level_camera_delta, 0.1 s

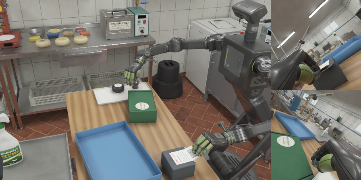R -15 786 1446, -15 91 -38, -55 -39 -74, 0, tips 14 42 123, 22 51 125, 4 51 125, -13 59 121, -27 53 109. L 274 833 913, -73 64 -25, 61 77 20, 0, tips 15 -39 123, 20 -51 124, 5 -51 125, -13 -48 122, -28 -49 109. Base. Camera 1786, 0 50 87, 100 -1 0

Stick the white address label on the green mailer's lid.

R500500500t501502500i499497499m499500500r500501500l500500500 L501501500500500500500t501484494i500507497m500505498r501503499l500500500 B500500500
